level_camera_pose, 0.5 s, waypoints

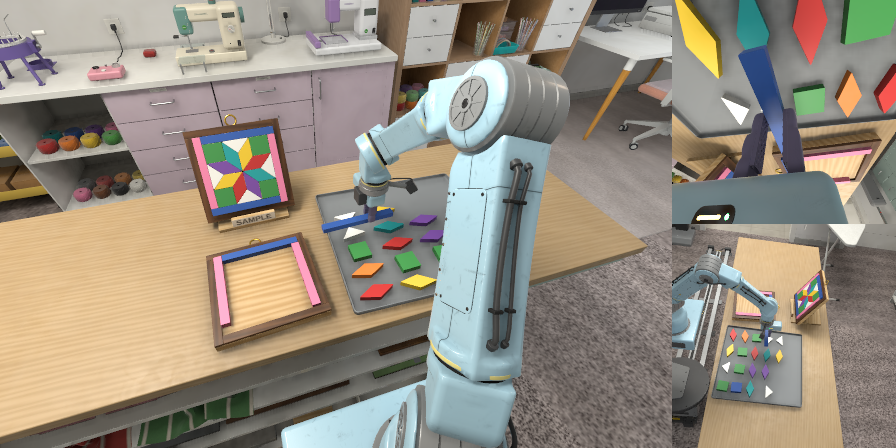R 88 552 583, 1 100 0, 33 0 -94, 18. Base. Head -17 45. Camera 1507, 0 71 71, 100 0 0
R522638396501600500533500406018 B500500500 E500500

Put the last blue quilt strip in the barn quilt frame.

R490639357501600499534499406008
